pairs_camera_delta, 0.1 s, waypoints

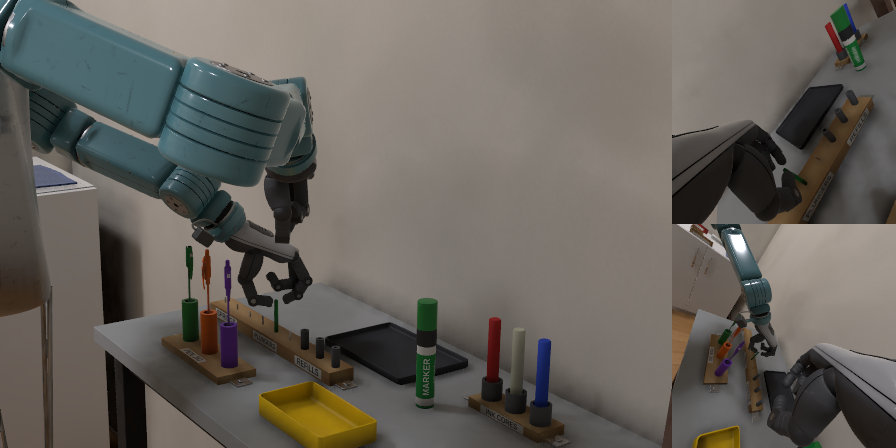R -59 19 1390, 1 93 36, 15 -36 92, 5, tips 17 32 106, 18 62 108, 6 43 74. L -85 122 1656, 9 96 28, -96 16 -23, 5, tips 18 -32 107, 18 -61 108, 7 -44 74. Base. Camera 1384, 1 -97 -26

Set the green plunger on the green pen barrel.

R: position x=+0 y=+0 z=+0 grip=-1 thumb thumb_x=+0 thumb_y=+0 thumb_z=+1 index index_x=+0 index_y=+0 index_z=+0 middle middle_x=+0 middle_y=+0 middle_z=+0 | L: position x=+0 y=+5 z=+2 rotation rx=+0.0 ry=+0.0 rz=-0.1 grip=+1 thumb thumb_x=+0 thumb_y=+0 thumb_z=+0 index index_x=+0 index_y=+0 index_z=+0 middle middle_x=+0 middle_y=+0 middle_z=+0 | base forward=+0 left=+1 turn_left=+0.0
